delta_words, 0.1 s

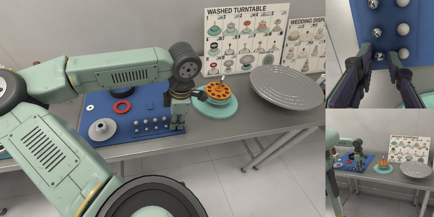R 48 445 310, 0 100 0, -7 0 100, 23. Base. Head -10 50. Camera 486, 0 77 64, 100 0 0

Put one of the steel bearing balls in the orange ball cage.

R down 9 tipaway 0 open 1 B500500500 E500499
